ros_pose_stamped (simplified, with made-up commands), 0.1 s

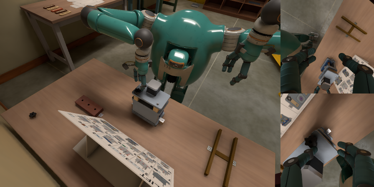R 380 -140 197, 0 0 -100, -81 -59 0, 52, tips 0 -34 145, 12 35 147, -12 35 147. L 318 220 332, 0 -1 -100, 98 22 0, 60, tips 0 39 145, 12 -38 146, -12 -38 146. Base. Camera 846 4 682, -63 -19 -75, -34 94 6
right_pose: {position: {x: 0.3800, y: -0.1397, z: 0.1970}, orientation: {x: 0.891, y: -0.455, z: -0.001, w: 0.001}}
right_gripper: {position: 0.0518}
right_thumb: {thumb_x: 0.0000, thumb_y: -0.0342, thumb_z: 0.1453}
right_index: {index_x: 0.0115, index_y: 0.0347, index_z: 0.1466}
right_middle: {middle_x: -0.0115, middle_y: 0.0347, middle_z: 0.1466}
left_pose: {position: {x: 0.3184, y: 0.2199, z: 0.3324}, orientation: {x: 0.624, y: 0.782, z: -0.003, w: 0.004}}
left_gripper: {position: 0.0596}
left_thumb: {thumb_x: 0.0000, thumb_y: 0.0389, thumb_z: 0.1452}
left_index: {index_x: 0.0115, index_y: -0.0378, index_z: 0.1464}
left_middle: {middle_x: -0.0115, middle_y: -0.0378, middle_z: 0.1461}
base: {forward: 0.0000, left: 0.0000, turn_left: 0.000}

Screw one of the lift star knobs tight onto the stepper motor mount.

right_pose: {position: {x: 0.3896, y: -0.1386, z: 0.1970}, orientation: {x: 0.889, y: -0.458, z: 0.001, w: 0.001}}
right_gripper: {position: 0.0609}
right_thumb: {thumb_x: 0.0000, thumb_y: -0.0432, thumb_z: 0.1463}
right_index: {index_x: 0.0115, index_y: 0.0346, index_z: 0.1465}
right_middle: {middle_x: -0.0115, middle_y: 0.0348, middle_z: 0.1466}
left_pose: {position: {x: 0.3194, y: 0.2196, z: 0.3322}, orientation: {x: 0.624, y: 0.782, z: -0.003, w: 0.003}}
left_gripper: {position: 0.0594}
left_thumb: {thumb_x: 0.0000, thumb_y: 0.0394, thumb_z: 0.1454}
left_index: {index_x: 0.0115, index_y: -0.0375, index_z: 0.1463}
left_middle: {middle_x: -0.0115, middle_y: -0.0376, middle_z: 0.1461}
base: {forward: 0.0001, left: 0.0000, turn_left: 0.000}
